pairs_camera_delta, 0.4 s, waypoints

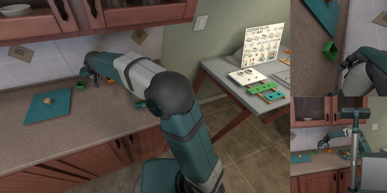R -291 -105 674, 10 18 98, -98 -14 12, 36, tips 15 11 124, 15 82 125, 6 43 74. Base. Head 6 50. Camera 1426, 0 -65 -76

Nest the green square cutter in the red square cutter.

position x=-94 y=+7 z=+1 rotation rx=+8.0 ry=-6.8 rz=-8.8 grip=+1 thumb thumb_x=+0 thumb_y=+0 thumb_z=+0 index index_x=+0 index_y=+0 index_z=+0 middle middle_x=+0 middle_y=+0 middle_z=+0 | base forward=+0 left=+0 turn_left=+0.0
